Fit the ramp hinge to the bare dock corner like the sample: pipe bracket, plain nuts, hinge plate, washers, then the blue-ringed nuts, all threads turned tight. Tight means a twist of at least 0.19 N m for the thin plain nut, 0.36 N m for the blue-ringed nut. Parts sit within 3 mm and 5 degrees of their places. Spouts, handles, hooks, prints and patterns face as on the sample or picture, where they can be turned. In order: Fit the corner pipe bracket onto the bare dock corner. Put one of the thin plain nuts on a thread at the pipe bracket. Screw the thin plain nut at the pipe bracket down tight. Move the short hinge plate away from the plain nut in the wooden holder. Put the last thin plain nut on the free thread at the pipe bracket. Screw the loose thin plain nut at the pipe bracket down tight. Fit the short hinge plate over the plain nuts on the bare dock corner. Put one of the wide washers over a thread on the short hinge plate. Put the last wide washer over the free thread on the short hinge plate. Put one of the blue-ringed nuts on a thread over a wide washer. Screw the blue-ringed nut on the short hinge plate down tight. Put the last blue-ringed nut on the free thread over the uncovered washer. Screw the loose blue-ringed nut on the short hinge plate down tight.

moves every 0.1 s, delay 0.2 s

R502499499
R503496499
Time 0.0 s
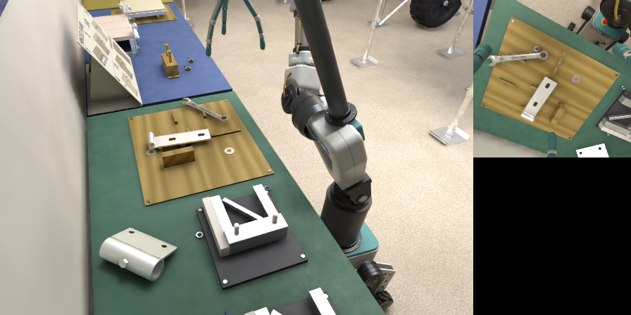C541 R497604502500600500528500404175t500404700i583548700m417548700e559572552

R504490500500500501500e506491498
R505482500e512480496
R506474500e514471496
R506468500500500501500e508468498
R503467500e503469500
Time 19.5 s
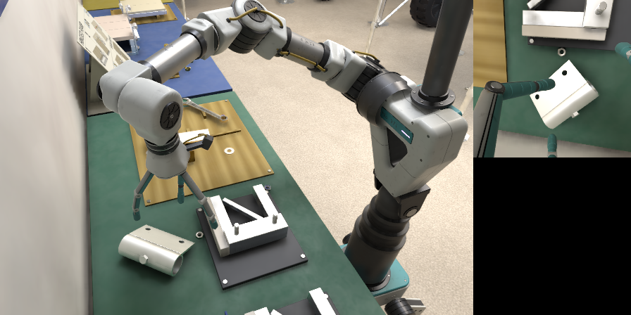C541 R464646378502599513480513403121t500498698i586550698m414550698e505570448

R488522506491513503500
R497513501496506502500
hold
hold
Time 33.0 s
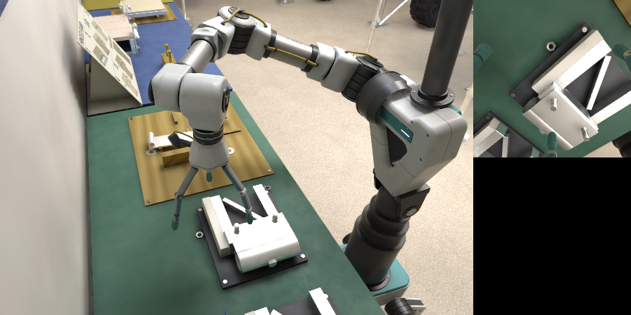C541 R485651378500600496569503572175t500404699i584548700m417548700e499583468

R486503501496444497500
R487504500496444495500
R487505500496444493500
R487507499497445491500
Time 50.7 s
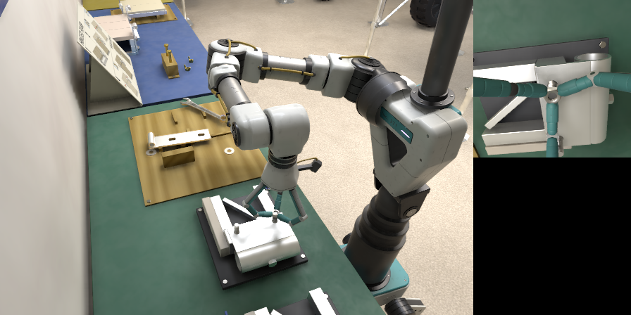C541 R525666380500600500471500404014t500487666i512507667m488507667e495600463

R501499499500504501500
R501500499500511501500
R501501499500522500500i491496495
R502501500500535500500
R501501500500546500500
R501501499500553500500
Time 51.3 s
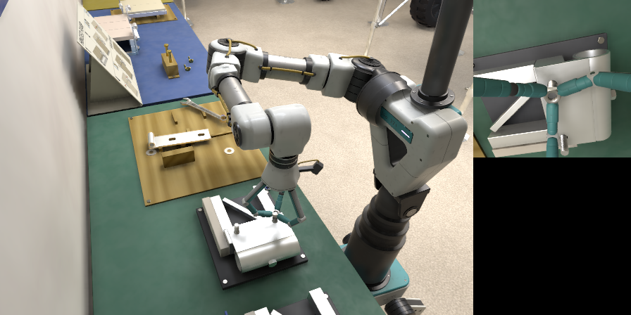C541 R525666380500600500456500410014t500487666i512507666m488507666e495599463

R501501499500556500500
R501501499500557500500
R501501499500558501500
R501501500500558501500
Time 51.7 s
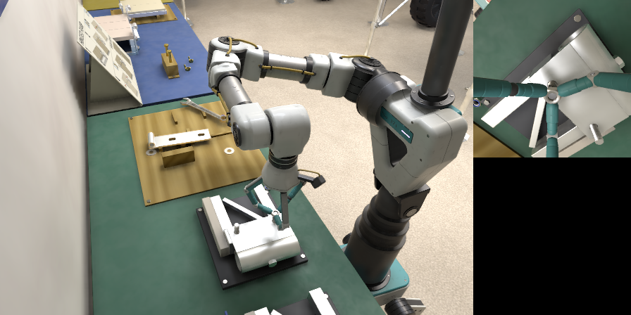C541 R525666380500600500412500453014t500487666i511507666m489507666e495597463

R501501500500558500500
R501500500499558500500
R501500500499558500500
R501501500500558500500
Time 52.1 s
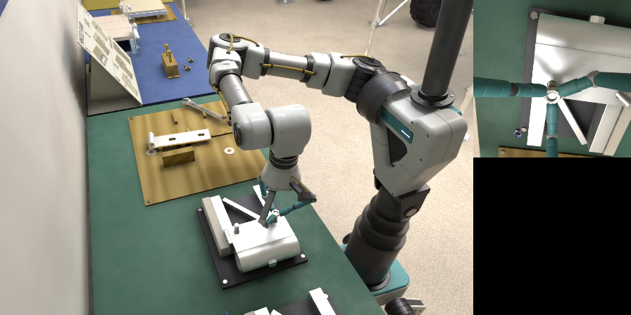C541 R525666380500600500402500520014t500487666i511507666m489507666e496595463

R501501500500557500500
R501501500500557500500
R501501500500557501500
R501501500500558500500
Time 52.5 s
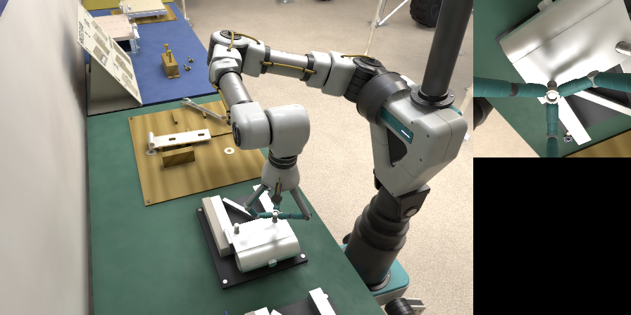C541 R525666380500600500438500578014t500487666i511507666m489507666e496593464

R502501500500558500500
R502500500500558500500
R502501500500557500500
R502501500500557500500
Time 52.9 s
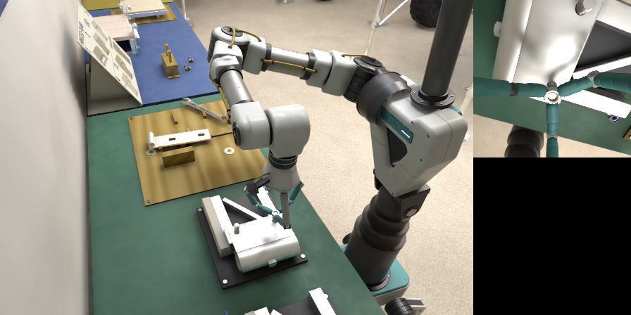C541 R525666380500600500503500600014t500487666i511507666m489507666e497591464

R502500500500557500500
R502500500500558500500
R502501500500558500500
R502501500500558500500
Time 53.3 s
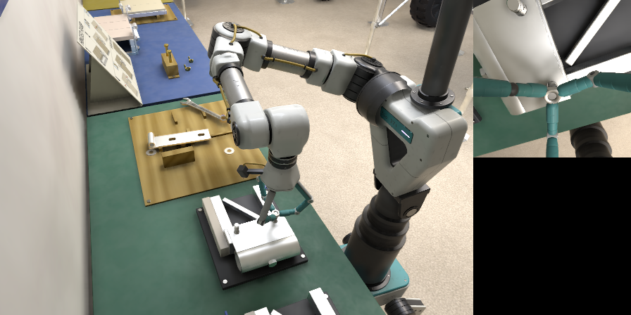C541 R525666380500600500566500575014t500487666i511507666m488507666e497588464

R502500500500557500500
R502500500501557501500
R502501499500557500500
R502501499500557500500
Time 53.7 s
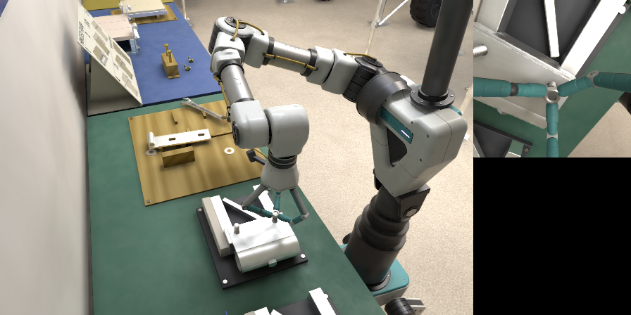C541 R525666380500600500599500516014t500487666i511507666m488507666e498585464

R502501500500557500500
R502500499500556500500
R502500499500542500500
R502500499500524500500
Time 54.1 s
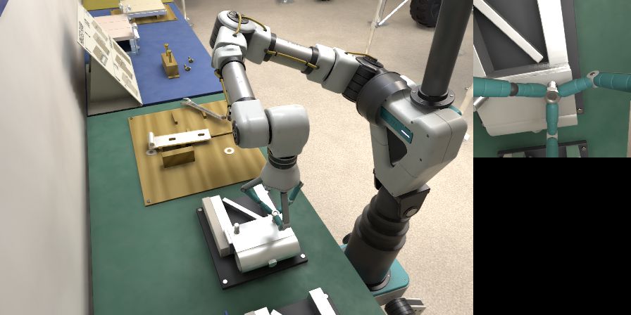C541 R525667380500600500586500450014t500487666i511507666m488507666e500581464

hold
hold
hold
R502500499500496500500t500505497i493496497m506496497
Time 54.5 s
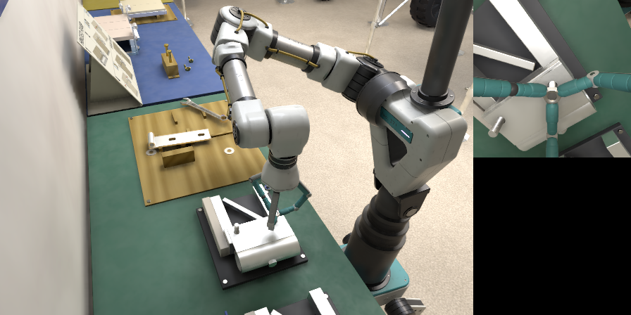C541 R525667380500600500568500426014t500487666i511507666m488507666e500580464

R502500499500491500500t500502499i497498499m503498499
R501500499500475500500t500499500i500500501m500500501
R501500499500458500500t500499500i501501500m500501500e497509501
R501501499500442500500t500499500i502501500m499501500
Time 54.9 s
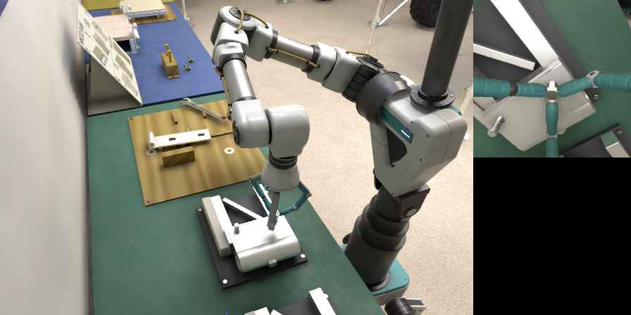C541 R525667380500600500572500430015t500486666i511507666m488507666e500580464

R501501500500432500500t500498500m498502500
R501500500500427500500t500498500i502501500m498502500
R502499499500426501500t500498500i502501500
R502499499500426501500m499501499e496515501
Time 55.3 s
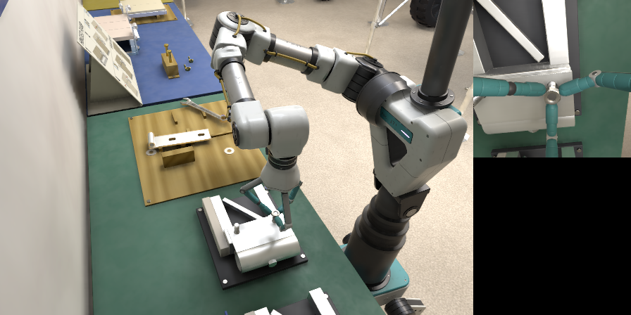C541 R525667380500600500600499492020t500484666i513509667m485508667e498585464

R501499499500426501500i501500500m499500500
R501499499500425500500i501500500
R501499499500425500500t500499501
R501499499501425500500e497512500
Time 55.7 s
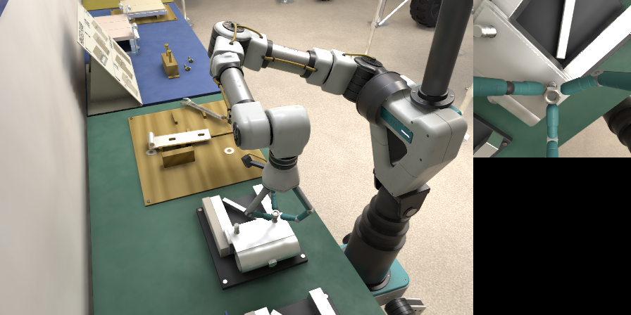C541 R525667380500600500569500573023t500482666i515509667m484509667e497591464

R501499500500426500500i501500501
R501499500500426500500
R501500500500426500500
R501499499500425500500
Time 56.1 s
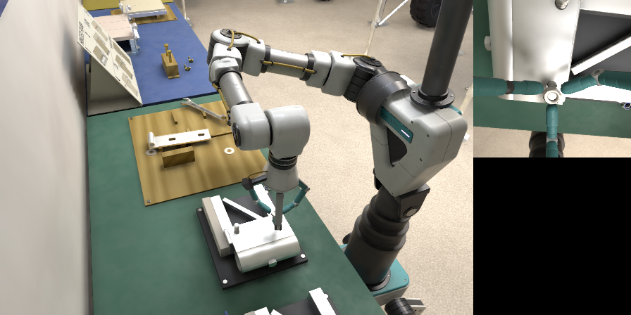C541 R525667380500600500486500599025t500481667i516509667m484509667e496595464

R502499499500425500500e498511501
R501499499500426500500
R501499499500426500500
R501499499500426500500
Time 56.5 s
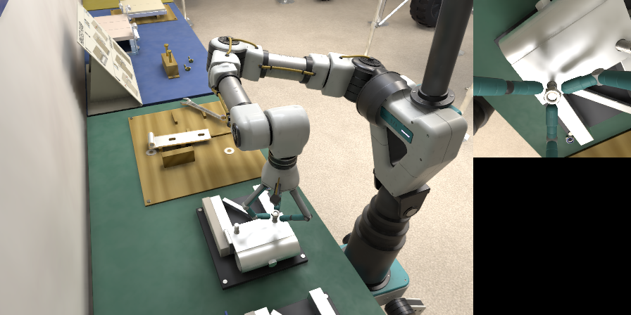C541 R525667380500600500414500551025t500481667i516509668m484509667e495599463

R501499499500425500500e499509500
R502500500500425500500
R501499500500425501500
R501499500500426501500
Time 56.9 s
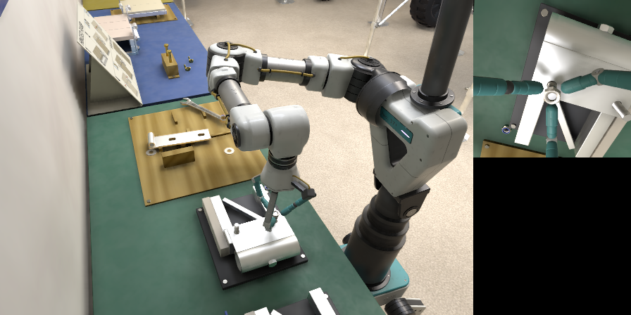C541 R525667380500600500407500464025t500481667i516509668m484509667e494602463

R501499499500430500500
R502499499501451500500
R502499499501474500500
hold
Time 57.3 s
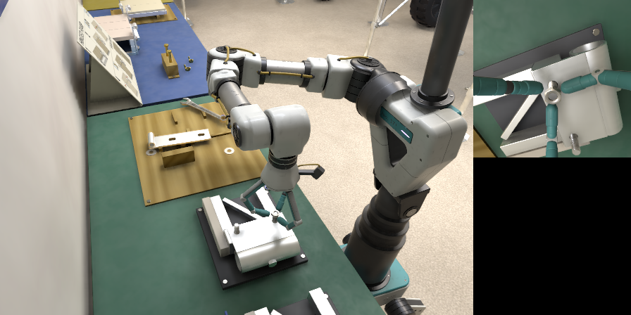C541 R525667380500600500466500406025t500481667i516509668m484509667e494606462

hold
hold
R501500499500503500500t500502501i497499500m502499501
R501500499500509500500t500505501i495498500m504498501
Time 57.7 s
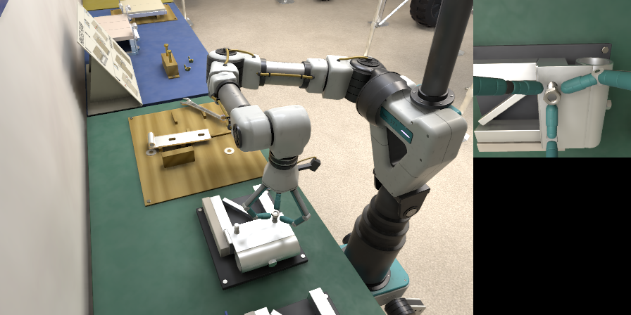C541 R525667380500600500480500402025t500481667i516509668m484509667e494606462

R501500499500524500500t500505500i495497500e500496504
R501499500500541500500t500506500i496497500m505498500
R501499500500557501500t500502499i498499499m502499499
R501499499500567501500t500505496i495497496m505496496
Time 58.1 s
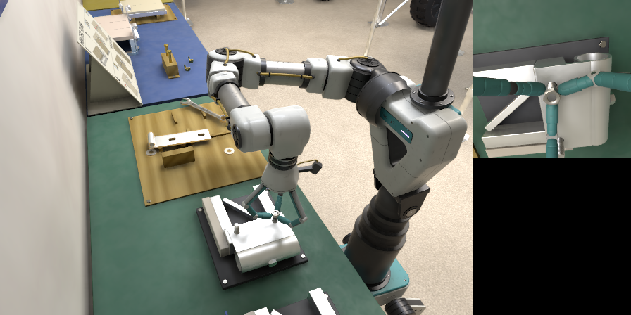C541 R525667380500600500457500410017t500486668i513507668m487508668e494604462

R501499499500572500500t500507495i491495494m508494494
R501499499499574500500t500508495i490494494m509494494e501493506
R501498500499575500500i491495495
R501498500500575501500
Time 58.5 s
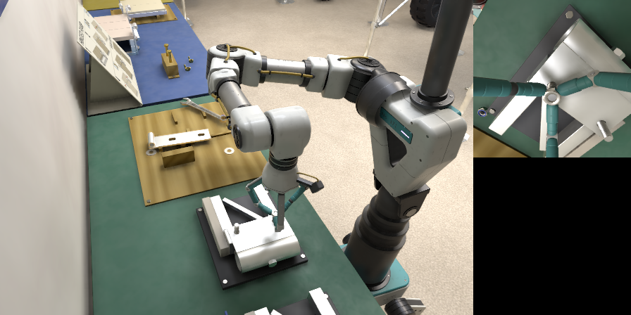C541 R525667380500600500404500471015t500487667i512507667m488507667e494602463

R501498500500575500500e502490503
R501498500500574500500
R501498500500574500500
R501499500500574500500e502489504
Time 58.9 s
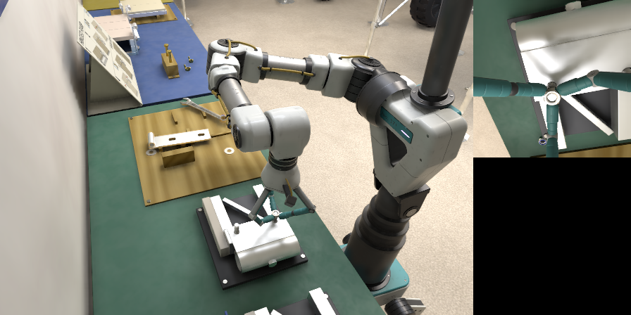C541 R525667380500600500418500557015t500487667i512507667m488507667e495598463

R501498500500575500500
R501498500500575501500
R502498500500575501500
R502498499500574501500
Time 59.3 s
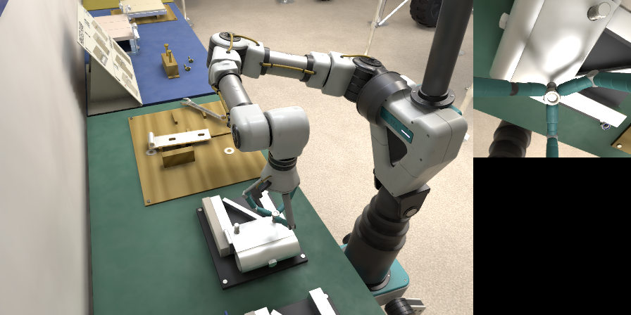C541 R525667380500600500493500600015t500486667i512507667m488507667e496594463

R502498499499574500500e503488503
R502498500499574500500
R501498500500575500500
R502498500500575500500e504486502
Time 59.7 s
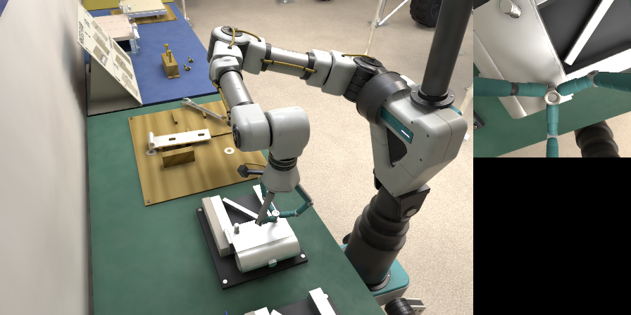C541 R525667380500600500574500568015t500487667i512507667m488507667e497590464

R502498499500575501500
R502498499500574501500
R501498499500574500500e505485501
R501498499500570500500i490496495
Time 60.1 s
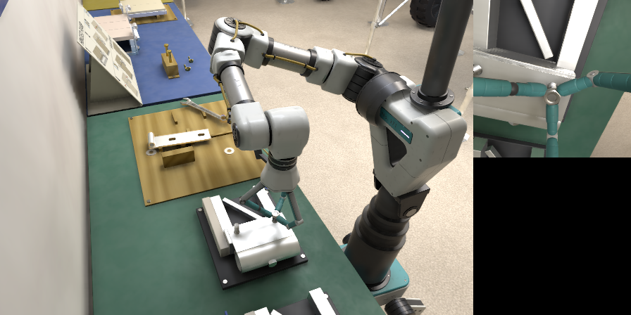C541 R525667380500600500599500485014t500487667i512507667m488507667e498585464

R501498499500550500500
hold
R501498499500508500500t500506497i492496495m507495496
Rt500505497i494497496m505496497
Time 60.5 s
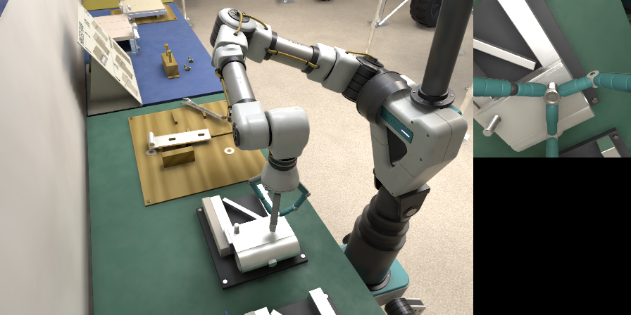C541 R525668380500600500569500428014t500487667i511507667m488507667e500581464

hold
Rt500504498i495497497m504497498
R501498499500497500500t500501499i498499499m502499499
R501498499500492500500t500499500i500500501m500501500
R501498499500476500500t500499500i501501500m499501500
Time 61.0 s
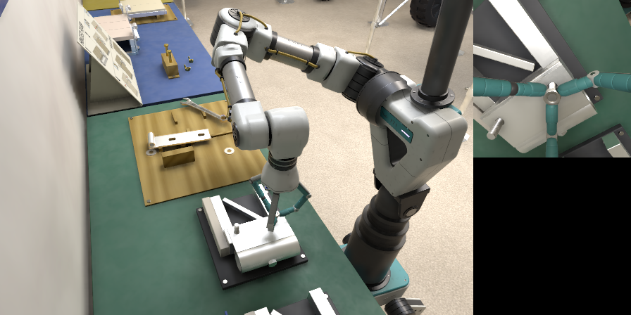C541 R525667380500600500569500427015t500486667i512507667m487507667e500581464

R501498499500459500500t500498500i501501500m499501500
R501499499500443500500t500498500i502501499m498501500e496512502
R501499500500433500500t500497500i503501500m497501500
R502499500500428501500
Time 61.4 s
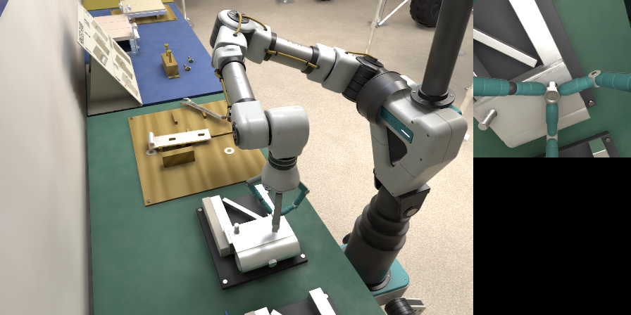C541 R525667380500600500588500453019t500484667i513509668m486508667e499583464

R502499500500426501500i501500500
R502499499500426501500i501500500
R501499499501426500500m500501500
R501500499501426500500e497513499
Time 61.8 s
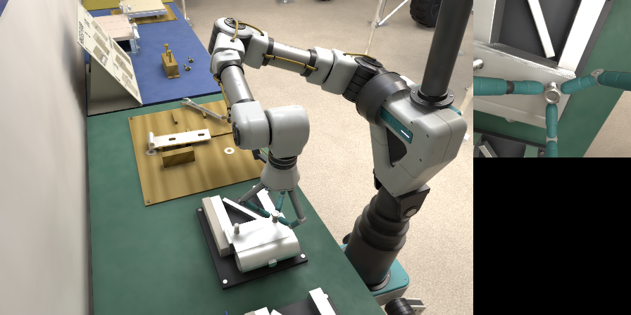C541 R525667380500600500593500536024t500481668i516509668m483509668e497589464

R501499499501425500500
R502499499500425500500
R502499500500425500500
R501500500500426500500
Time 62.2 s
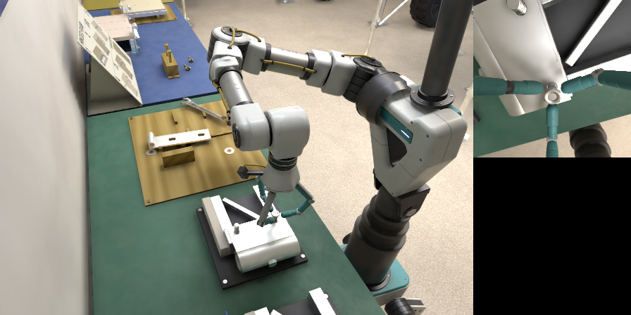C541 R525667380500600501530499595025t500481668i516509668m484510668e496593463

R501499500500426500500e498511502
R501499499500426500500
R501499499500426500500
R501499499500425500500
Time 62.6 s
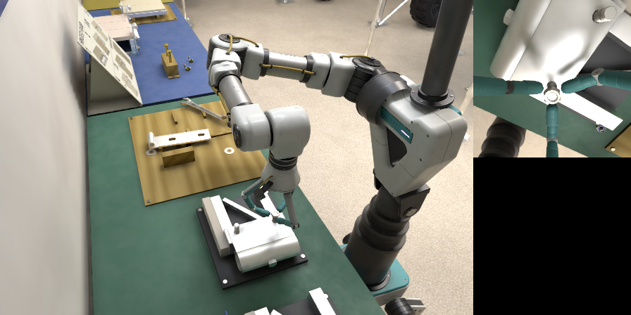C541 R525667380500600500445500583025t500481668i516509668m484510668e495597463

R501500499500425500500e499510500
R501499499500425500500
R501499500500426500500
R501499500501426500500
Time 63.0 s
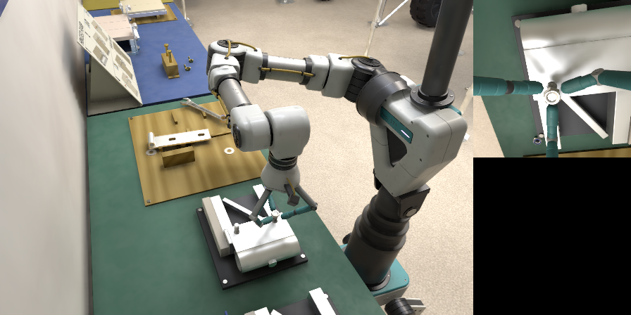C541 R525667380500600500400500508025t500481668i516509668m484510668e495601463

R501499499500426500500
R502499499500426500500e499508500
R502499499500430500500
R501499500500450500500
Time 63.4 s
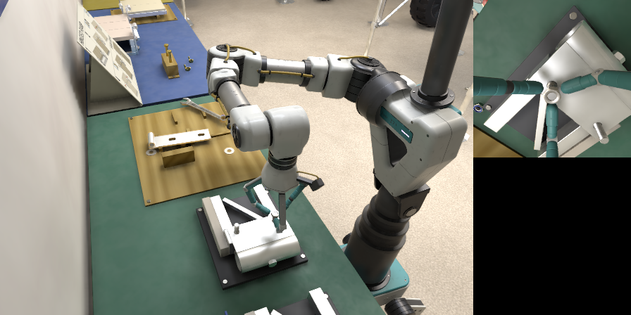C541 R525667380500600500431500428025t500481668i516509668m484510668e494604462

hold
hold
hold
hold
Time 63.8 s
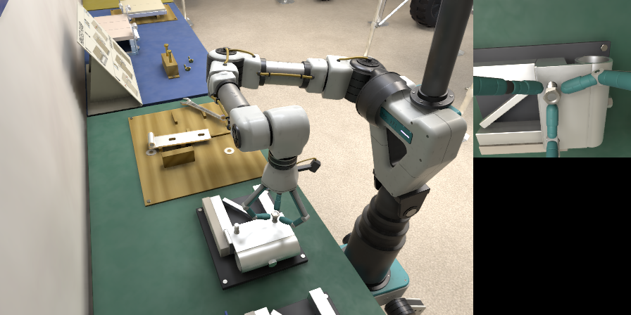C541 R525667380500600500479500402025t500481668i516509668m484510668e494605462

R501499499500503501500t500503500i497498500m502498500
R501499499500508501500t500505500i495497500m504497500
R501499499500524501500t500505500m504497500
R502499499500541500500t500505500i495497500m505498500
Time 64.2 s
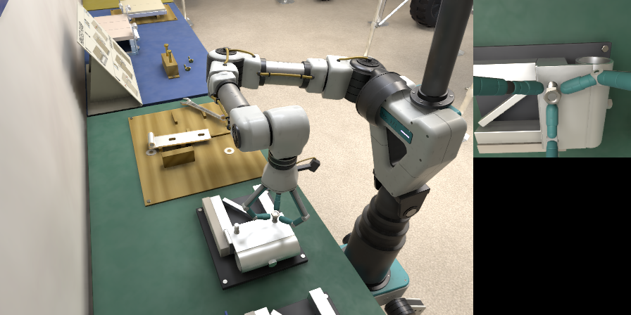C541 R525667380500600500476500403019t500484667i514508668m485508668e494605462

R501499499500557500500t500501499i498499499m502499499e501494503
R501499499500567500500t500504497i494497496m505497497
R501499499500572500500t500507495i491495494m508495494
R502500499500574500500t500509495i490495494m509495494
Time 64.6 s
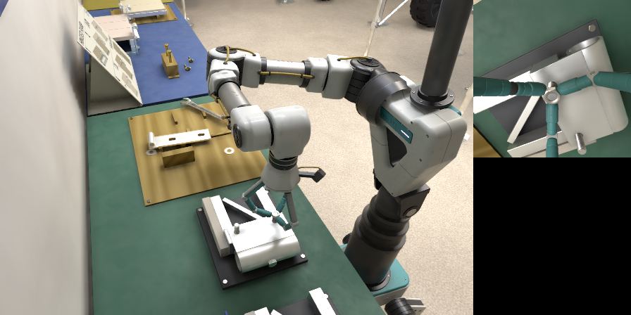C541 R525667380500600500426500433016t500486668i512507668m487507668e494603462

R501499500500574500500t500508496e501491504
R501498500500574500500t500507496
R501498499500575500500
R501499500500575500500
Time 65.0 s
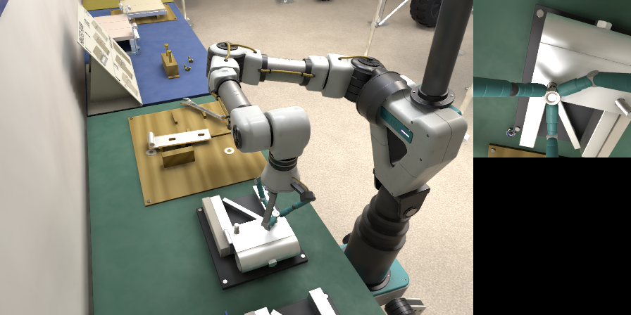C541 R525667380500600500401500515014t500487667i511507667m488507667e495600463

R501499499500575501500e501491504
R501499500500574501500
R502499500500574501500e502488504
R502498500500574500500
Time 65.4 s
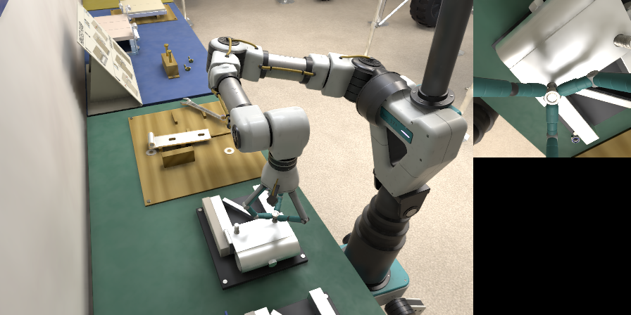C541 R525668380500600500451500587014t500487667i511507667m488507667e495597463

R502498500499575500500
R502498500499575500500e503488504
R502499499500575501500
R502499499500574500500
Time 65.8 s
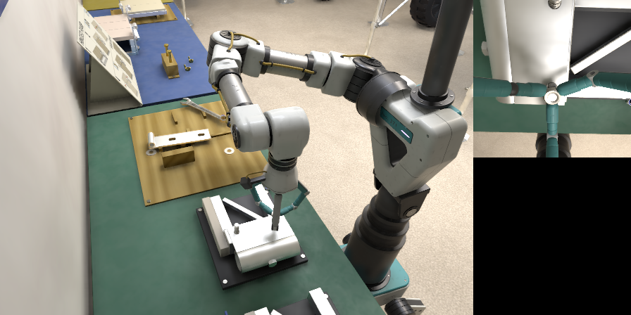C541 R525668380500600500537500593014t500487667i512507667m488507667e496593464

R502498499500574500500
R502498499500574500500e504485502
R502498499500575501500
R502498499500575501500
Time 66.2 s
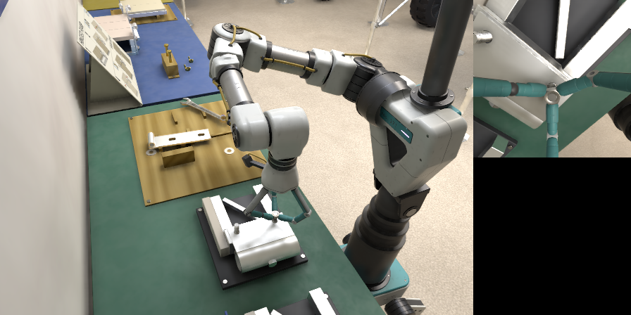C541 R525668380500600500596500529014t500487667i512506667m488507667e497588464

R502499499500574500500
R501498499500570500500
R501498499500550500500
hold
